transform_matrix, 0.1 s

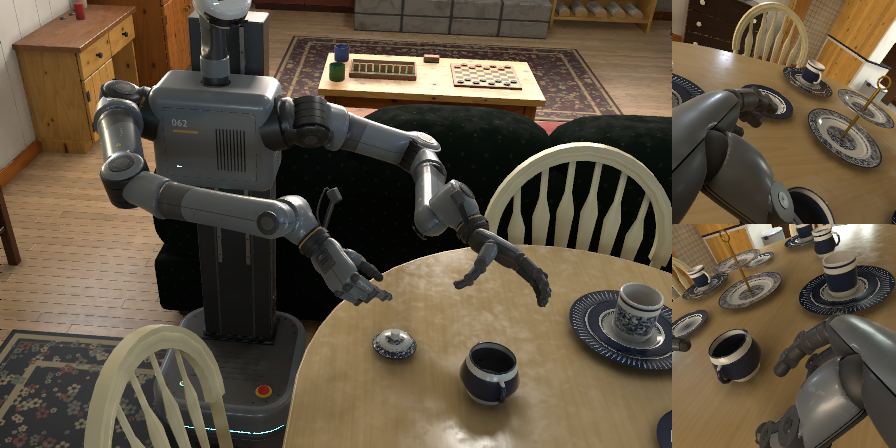R 484 430 149, -21 77 -60, 98 20 -9, 29, tips 17 15 124, 26 77 125, 6 44 75, -13 40 67. L 512 654 174, 86 -10 -50, -11 -99 0, 96, tips 17 31 111, 31 -124 112, 6 -125 113, -20 -125 109. Camera 1510 417 925, -85 -6 -53, -8 100 2
right matrix: -0.051 0.977 -0.209 0.484 0.602 0.197 0.774 0.430 0.797 -0.087 -0.598 0.149; gripper: 0.029; thumb: 0.017 0.015 0.124; index: 0.026 0.077 0.125; middle: 0.006 0.044 0.075; ring: -0.013 0.040 0.067
left matrix: 0.499 -0.110 0.860 0.512 -0.052 -0.994 -0.096 0.654 0.865 0.003 -0.501 0.174; gripper: 0.096; thumb: 0.017 0.031 0.111; index: 0.031 -0.124 0.112; middle: 0.006 -0.125 0.113; ring: -0.020 -0.125 0.109

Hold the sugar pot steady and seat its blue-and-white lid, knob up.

right matrix: -0.051 0.977 -0.209 0.484 0.602 0.197 0.774 0.431 0.797 -0.086 -0.598 0.129; ring: -0.013 0.040 0.068
left matrix: 0.498 -0.110 0.860 0.512 -0.052 -0.994 -0.097 0.654 0.865 0.004 -0.501 0.153; thumb: 0.017 0.032 0.110; ring: -0.020 -0.126 0.109
